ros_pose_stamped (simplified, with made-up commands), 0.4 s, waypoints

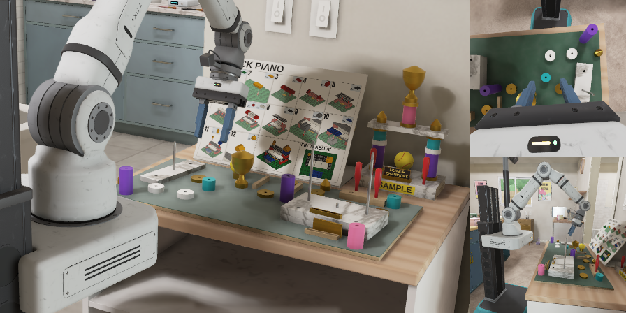R 521 53 128, -40 -7 -92, -18 98 0, 51. Base. Camera -814 -917 568, 79 54 -28, 57 -82 5
pose: {position: {x: 0.5211, y: 0.0529, z: 0.1282}, orientation: {x: 0.087, y: -0.975, z: 0.018, w: 0.204}}
gripper: {position: 0.0511}
base: {forward: 0.0000, left: 0.0000, turn_left: 0.000}

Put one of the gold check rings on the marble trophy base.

pose: {position: {x: 0.5335, y: 0.0942, z: 0.0559}, orientation: {x: 0.100, y: -0.967, z: 0.022, w: 0.233}}
base: {forward: 0.0002, left: 0.0000, turn_left: 0.000}
